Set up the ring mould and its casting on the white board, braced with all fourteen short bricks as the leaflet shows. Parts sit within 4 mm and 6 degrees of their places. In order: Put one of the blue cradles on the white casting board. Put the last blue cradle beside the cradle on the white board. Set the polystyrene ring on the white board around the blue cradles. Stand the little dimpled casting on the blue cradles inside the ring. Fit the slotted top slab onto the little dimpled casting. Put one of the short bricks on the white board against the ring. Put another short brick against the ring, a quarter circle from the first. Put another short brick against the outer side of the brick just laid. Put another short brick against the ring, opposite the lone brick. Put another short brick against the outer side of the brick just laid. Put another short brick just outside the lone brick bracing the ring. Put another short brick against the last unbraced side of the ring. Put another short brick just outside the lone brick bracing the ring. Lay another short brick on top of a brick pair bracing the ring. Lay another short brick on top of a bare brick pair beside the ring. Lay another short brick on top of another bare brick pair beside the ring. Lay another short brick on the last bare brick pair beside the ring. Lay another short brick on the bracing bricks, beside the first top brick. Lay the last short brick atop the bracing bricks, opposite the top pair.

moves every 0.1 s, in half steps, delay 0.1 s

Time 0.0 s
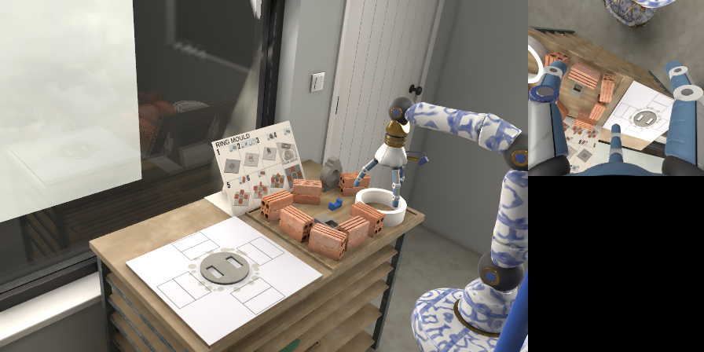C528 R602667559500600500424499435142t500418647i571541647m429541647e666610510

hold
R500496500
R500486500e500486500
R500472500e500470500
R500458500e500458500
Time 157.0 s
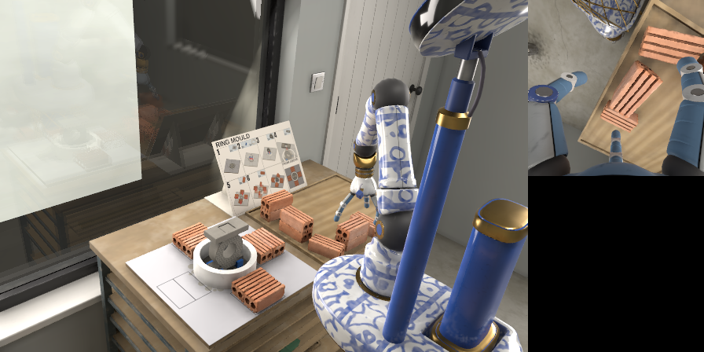C528 R599712591511598486436518575142t500446647i581546641m419547641e588591543

hold
hold
R498500500
hold
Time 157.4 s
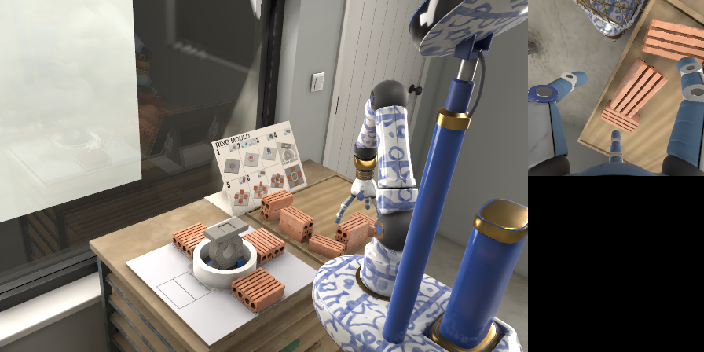C528 R600714591511598486436518575142t500446647i581546641m419547641e588593545

hold
hold
R500524502
R501548504
R501552504
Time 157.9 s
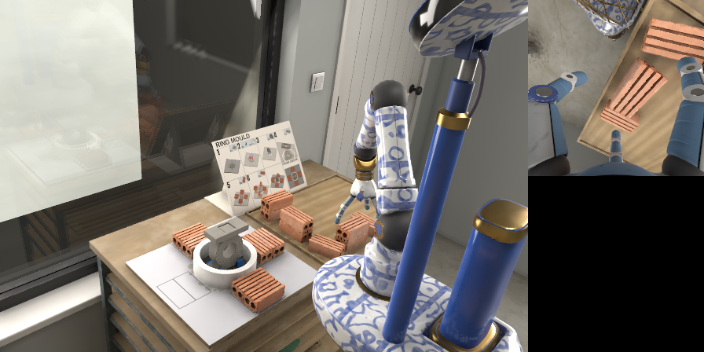C528 R600714592511598487436518575142t500446647i581546641m419547641e588594546

R500540500
R500522498502502502500
hold
hold
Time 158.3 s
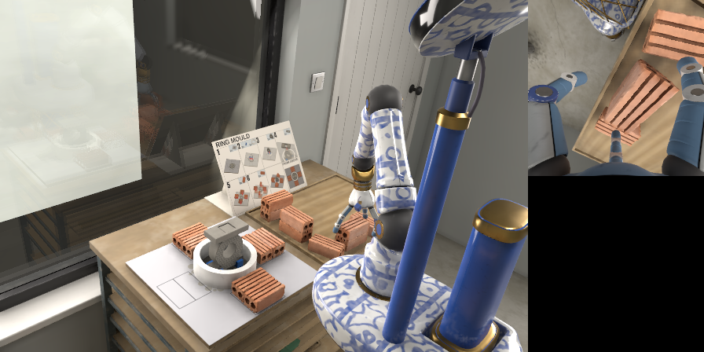C528 R600725592511598486437518575142t500446647i581546641m419547641e587598552

hold
Ri488493506m511494505
Ri485492507m513492506
Ri481490508m518489508
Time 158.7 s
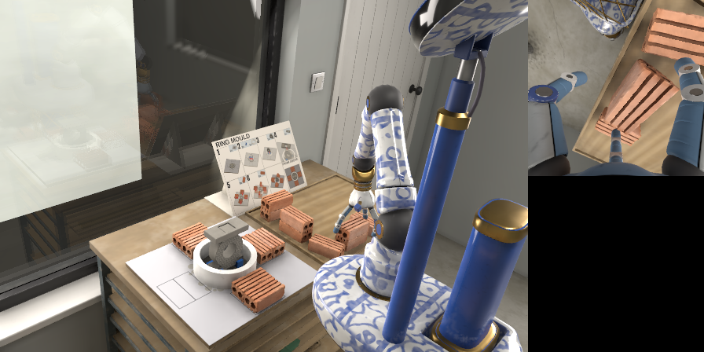C528 R600725592511599487437517576137t500446647i576543644m424544644e587598551

Ri481490506m519489506
Ri481489505m519489505
Ri481489504m520490504
Ri480491504m522493504
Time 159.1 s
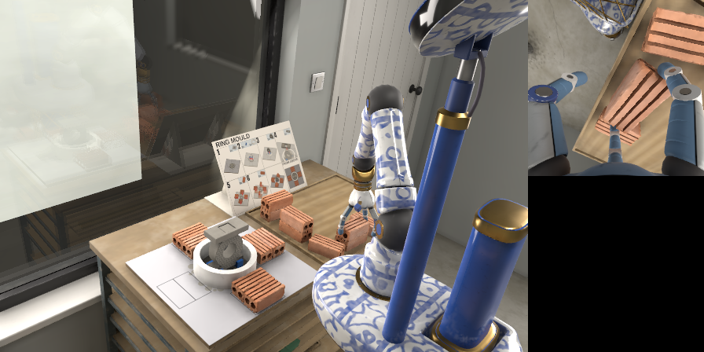C528 R599725592511599487437517576117t500446647i564534649m434534648e587598551

Ri480494503m522496503
Ri481497503
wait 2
R500484500
R500470500
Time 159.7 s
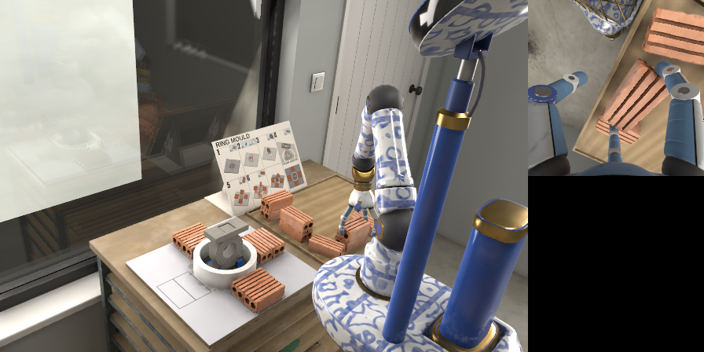C528 R600725592511599487437517576116t500446647i564531649m435533649e587598551

R500460500
R498458498
R498472500
hold
